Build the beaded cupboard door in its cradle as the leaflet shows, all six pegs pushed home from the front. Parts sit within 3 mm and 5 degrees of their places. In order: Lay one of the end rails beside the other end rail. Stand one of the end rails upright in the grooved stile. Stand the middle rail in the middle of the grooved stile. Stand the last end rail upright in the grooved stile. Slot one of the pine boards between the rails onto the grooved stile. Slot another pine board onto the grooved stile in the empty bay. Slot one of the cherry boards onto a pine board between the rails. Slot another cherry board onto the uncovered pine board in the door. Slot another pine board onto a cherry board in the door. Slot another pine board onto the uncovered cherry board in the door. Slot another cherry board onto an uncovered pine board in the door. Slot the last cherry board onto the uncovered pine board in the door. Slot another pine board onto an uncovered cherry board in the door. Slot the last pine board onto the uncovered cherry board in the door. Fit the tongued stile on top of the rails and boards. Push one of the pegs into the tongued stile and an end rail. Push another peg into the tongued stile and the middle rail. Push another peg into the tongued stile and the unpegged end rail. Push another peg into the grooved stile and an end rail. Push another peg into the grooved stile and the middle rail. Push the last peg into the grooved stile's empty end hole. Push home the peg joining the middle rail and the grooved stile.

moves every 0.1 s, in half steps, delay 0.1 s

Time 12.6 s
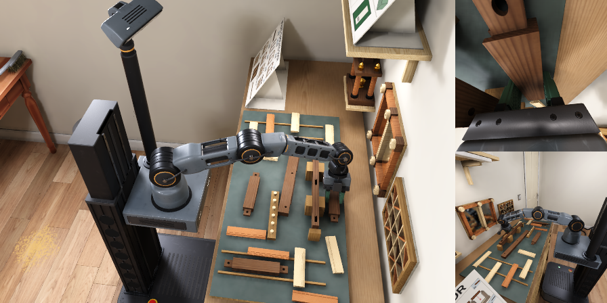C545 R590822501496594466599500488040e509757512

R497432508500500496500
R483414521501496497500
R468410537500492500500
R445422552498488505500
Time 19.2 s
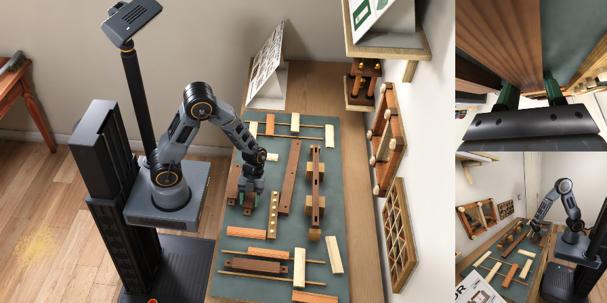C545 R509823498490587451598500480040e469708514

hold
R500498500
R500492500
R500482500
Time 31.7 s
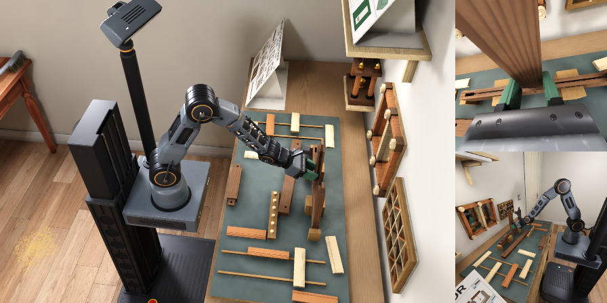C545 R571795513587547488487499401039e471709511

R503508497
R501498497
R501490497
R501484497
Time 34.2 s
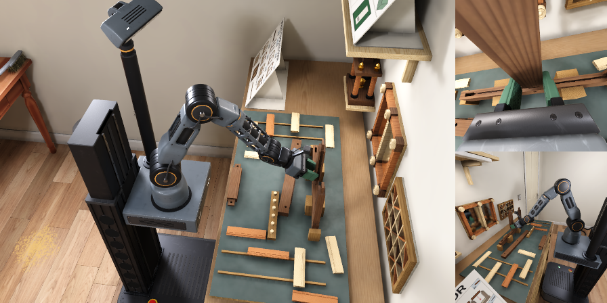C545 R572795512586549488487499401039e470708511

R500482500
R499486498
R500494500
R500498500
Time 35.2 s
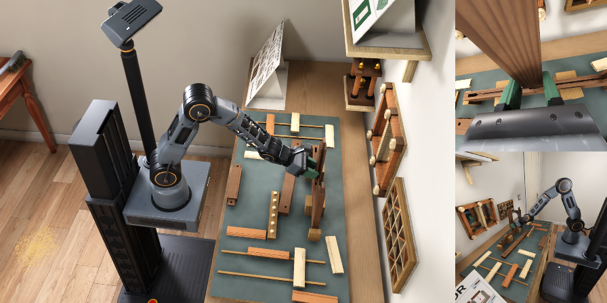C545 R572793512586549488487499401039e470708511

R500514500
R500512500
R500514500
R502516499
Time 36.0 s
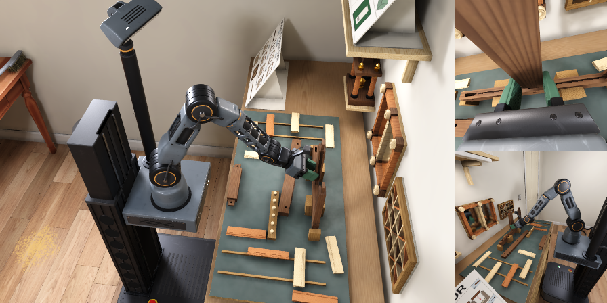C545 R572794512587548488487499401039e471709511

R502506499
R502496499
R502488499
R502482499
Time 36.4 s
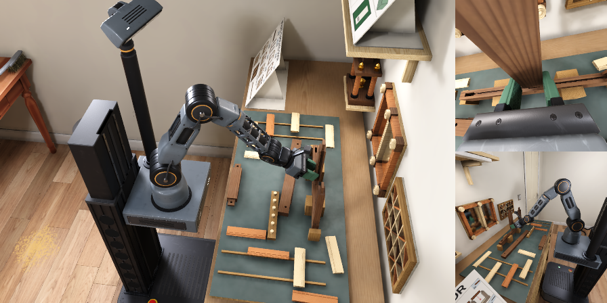C545 R572794512586549488487499401039e470708511

R500486500
R500494500
R500498500
hold
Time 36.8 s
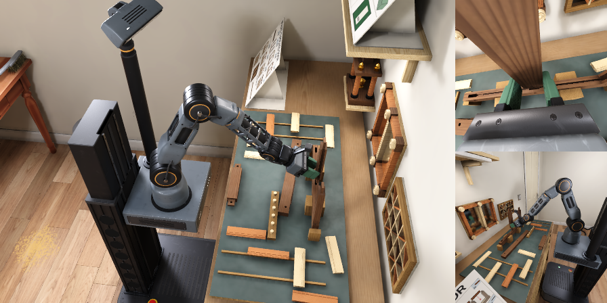C545 R572792512586549488487499401039e469707511

hold
R497502499
R497506499
R497510499
R496514502
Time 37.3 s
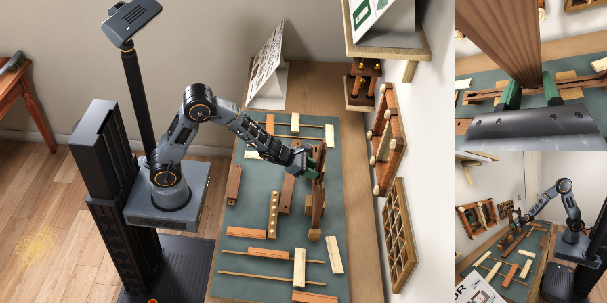C545 R571793512586549488487499401039e469708511

R498516501
R500514500
R499512498501500502500
R498512496
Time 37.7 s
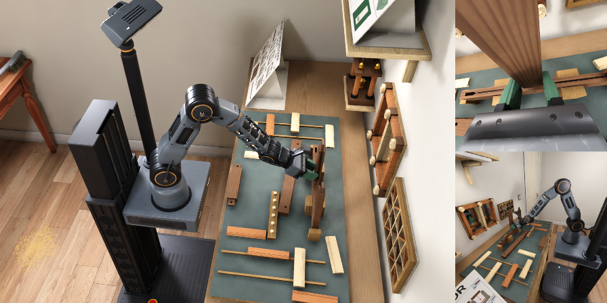C545 R571796513586549489487500401039e471709511

hold
hold
R499500498
hold
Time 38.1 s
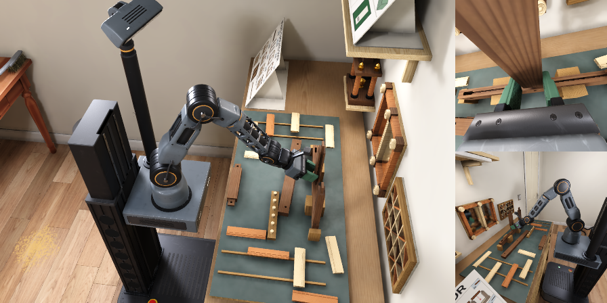C545 R571796513586549489487500401039e471709511

hold
hold
hold
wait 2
R499506498
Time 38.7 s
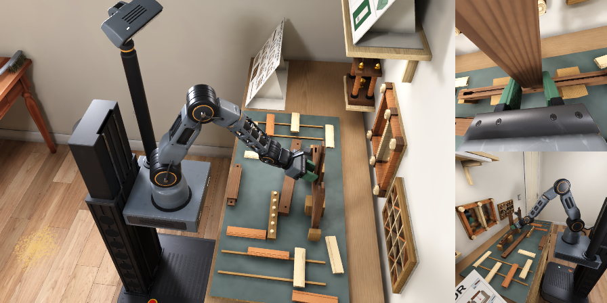C545 R571796513586549489487500401039e471709511

R499512498
R499518498
R499522498
R499520498
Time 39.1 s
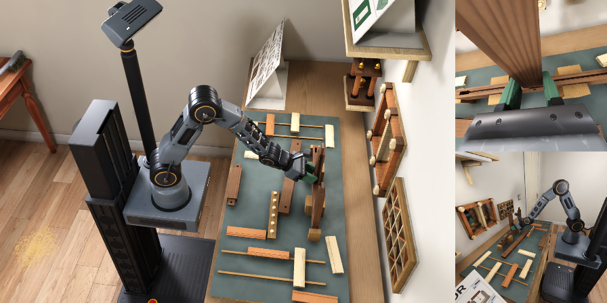C545 R571800513586549489487500401039e474710511

R501512497500500500513
R501504497
hold
hold
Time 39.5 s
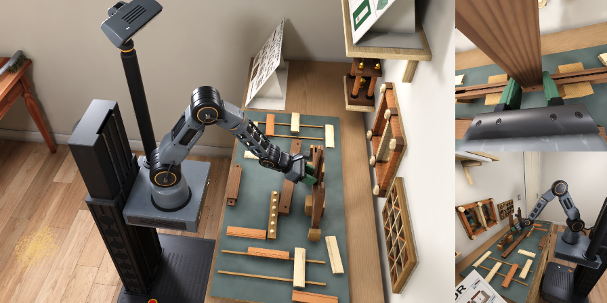C545 R571802512586549489487500401045e475711512

hold
hold
R498500501
R496498500
R489494501
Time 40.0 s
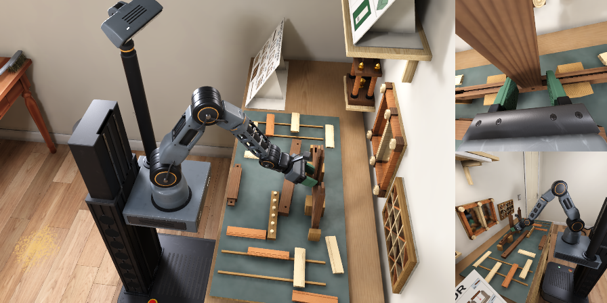C545 R571802512586549489487500401052e475711511

R479486503
R465480505499498503500
R447480509495492509500
R429482513493482514500
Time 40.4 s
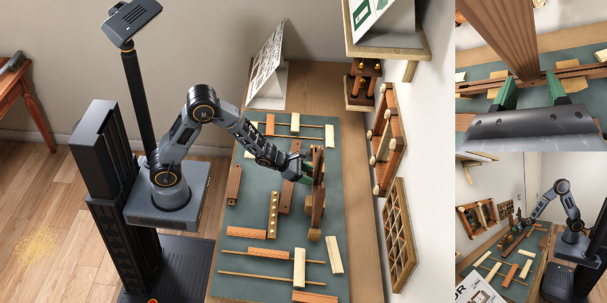C545 R565798513586551490489499401052e467707511

R413488516487470524500
R404498516481460535500
R402506516475452540500
R399512515471450542500
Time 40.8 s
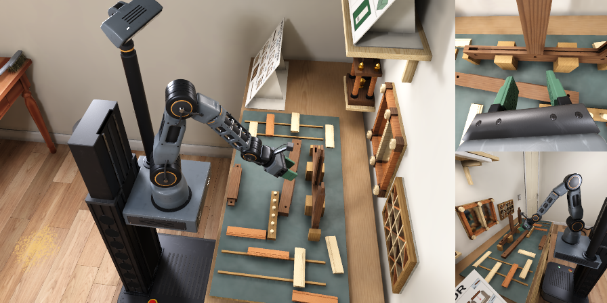C545 R545797517574567503515488402052e449700508

R403516514469450543500
R406516510466450542500
R405520508461446544500
R400522508455442547500
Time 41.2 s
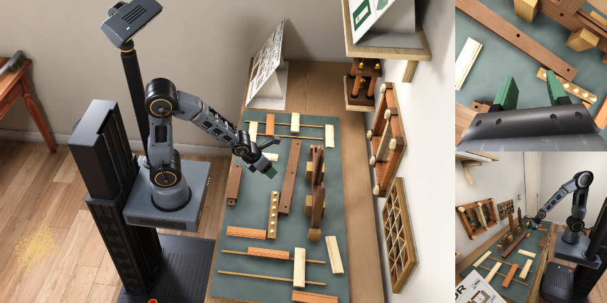C545 R524800520547588507556476421052e438699507

R404524507454440548500
R409528502453440550500
R422532498452444549500
R437534498455450545500
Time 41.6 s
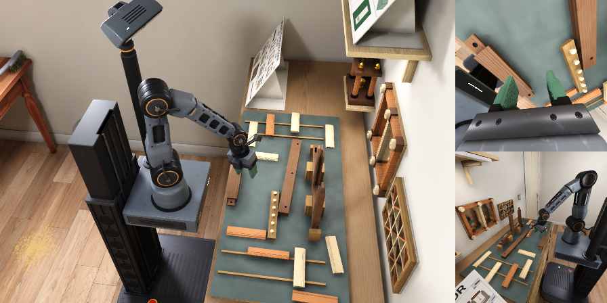C545 R503806521514598487591482462052e439699508

R457530498466464536500
R477524497480480523500
R488514497490492511500
hold
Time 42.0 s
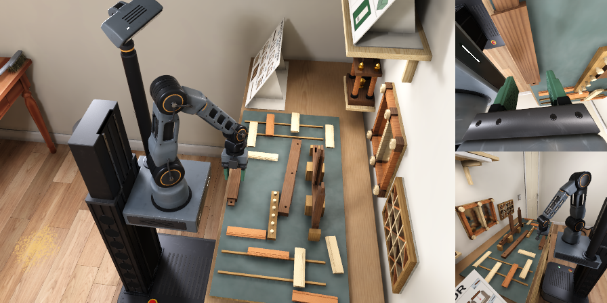C545 R495812521497594466599499487052e447700513

R500500500501500502500
hold
hold
R500508500
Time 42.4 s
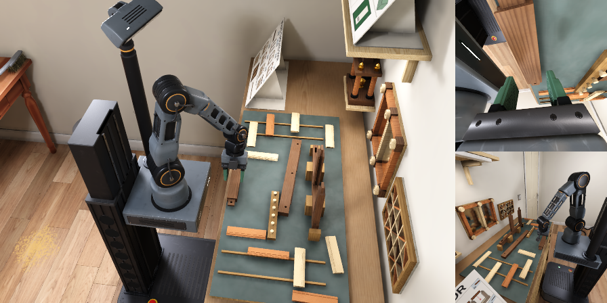C545 R495812521496594466599500487052e448700513

R501518502
R501530502
R501536502
R501536502
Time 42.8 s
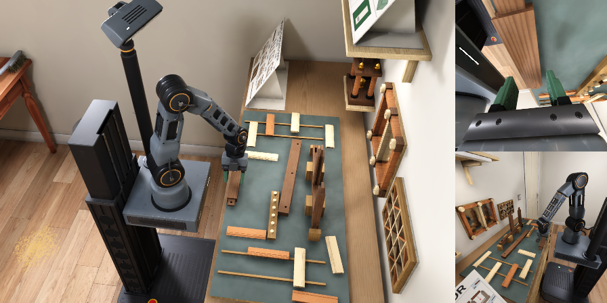C545 R495817521496594466599500487052e453702516

R501530502
R498520501
R500512500500500500479
hold
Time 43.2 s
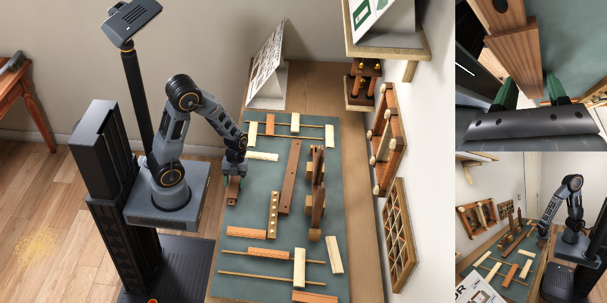C545 R495823521496594466599500487052e458704518

hold
hold
hold
hold
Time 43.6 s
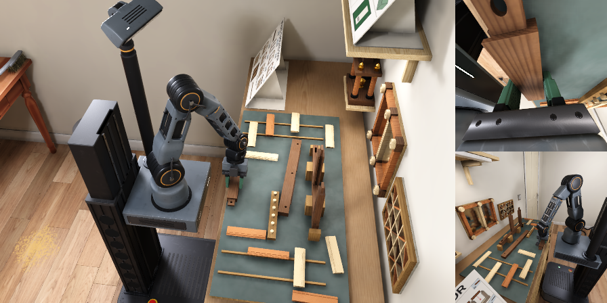C545 R495823521496594466599500487040e458704518

hold
R502498504
R505496511
R511496524
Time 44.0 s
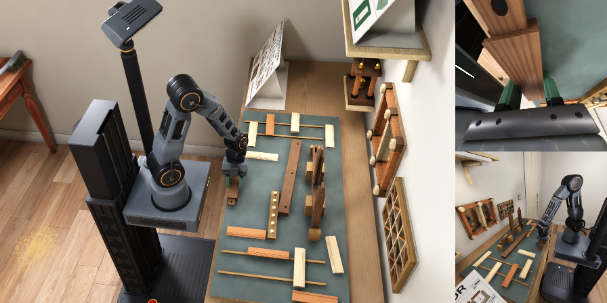C545 R496823522496594466599500487040e458704519

R516498535
R517500541
R512500541
R504502529
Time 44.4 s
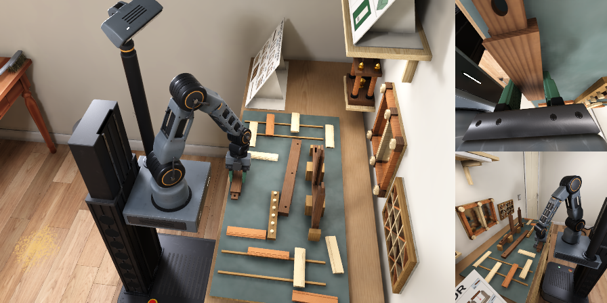C545 R499823531496594466599500487040e460705523

R501504517502500499510
R503502505502500499508
hold
R500500500
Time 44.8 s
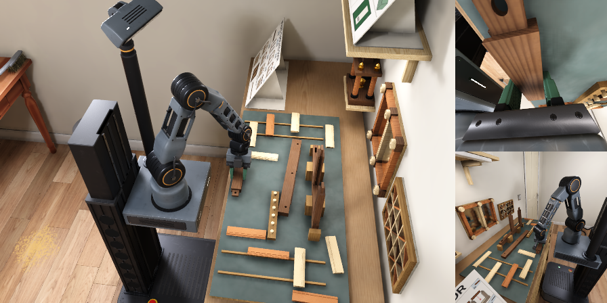C545 R499823533496594466599500487049e461706524

R500498500
R500490500
R500482500
R498468501501506497500
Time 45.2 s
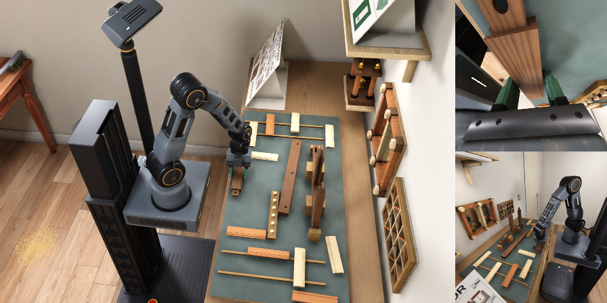C545 R499821533496594467599500487048e459705523

R499456503504518494500
R500458504513544490500
R500470509519568485500
R501480511521584484500
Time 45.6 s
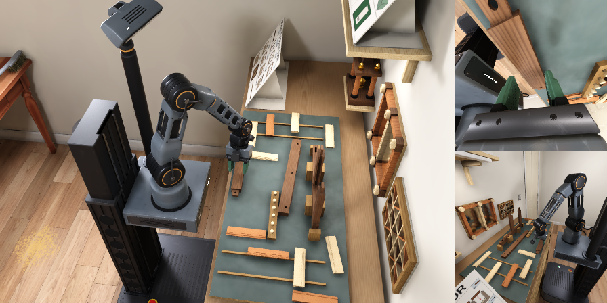C545 R499813534495597477590494457048e452702517

R500486515522592486504
R501490517521596488500
R502492519521598493500
R502494519521598497500
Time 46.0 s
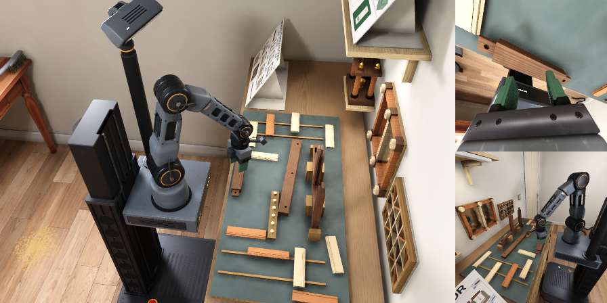C545 R499810538494600498537500407052e448700513

R503494521520598500500
R503494521520596504500
R503496521519596507500
R503498521518598511500
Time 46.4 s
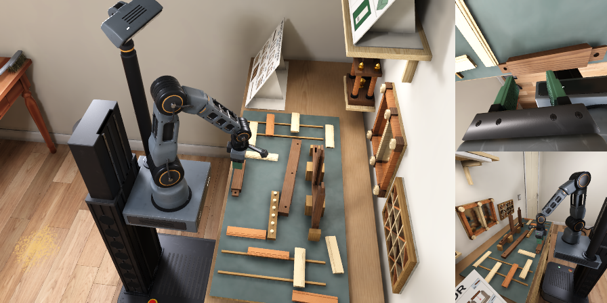C545 R500809542497599516464514408052e445700511

R503500521519598513500
R503502521519596518500
R504504518518594520500
R505508515515592524500
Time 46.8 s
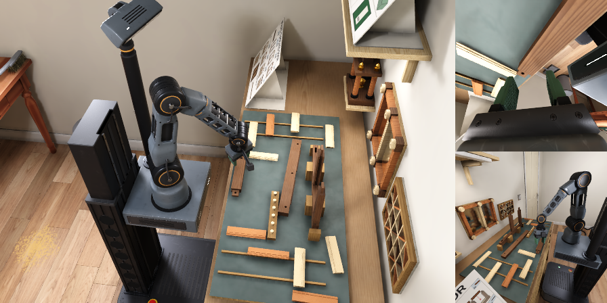C545 R501809547503595531410516460052e445700511

R501512513514586525500
R501512506511564519500
R501508502507540515500
R501504502503520507500
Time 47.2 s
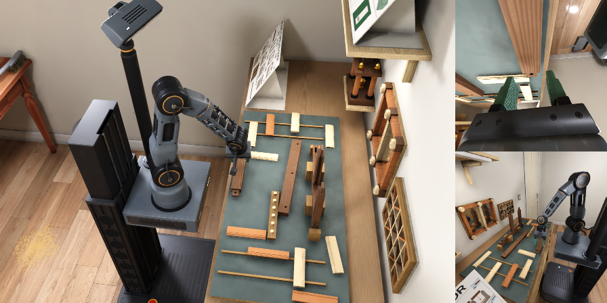C545 R501812548505593537401502510052e447700511

hold
hold
hold
R500508500
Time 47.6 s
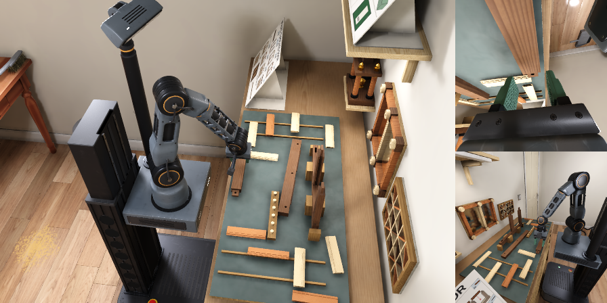C545 R501812548506593537401501513052e447700511

R500518500
R500528500
R500536500
R501536497
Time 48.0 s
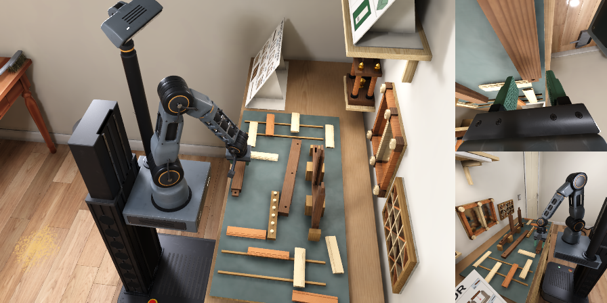C545 R501818548506593537401501513052e453702514

R501530497
R500520500
R500512500502500499479
hold
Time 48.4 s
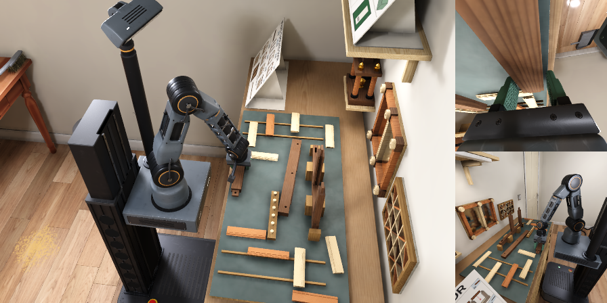C545 R501823548506593537401501513052e458703515

hold
hold
hold
hold
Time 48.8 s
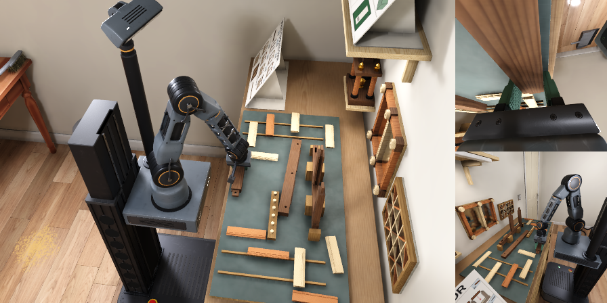C545 R501823548506593538401501513040e458703515

hold
R500492500
R501482502
R507464501498496492500
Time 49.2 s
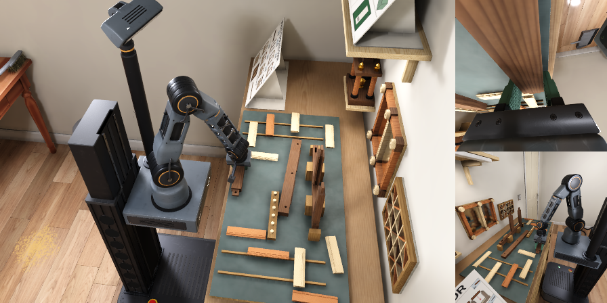C545 R502821548506592538401501513040e456703514

R519448502498490481500
R543438507495476460500
R567436511490464441500
R581444513481458434500
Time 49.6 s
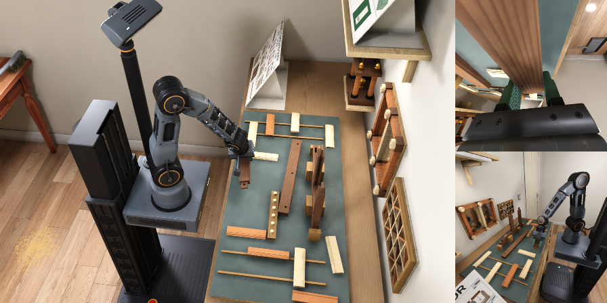C545 R511808550526589537405530495040e445700511

R586454511473458436500
R595460511464458435500
R605460513452458434500
R599466514452462443500
